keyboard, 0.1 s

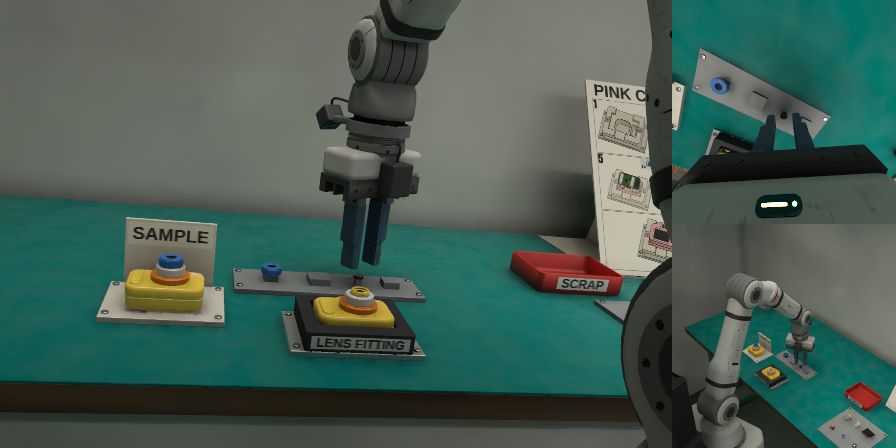R 56 220 712, 1 100 0, 73 0 68, 24. Camera 262, 3 25 97, 99 -12 0

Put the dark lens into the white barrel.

> f3
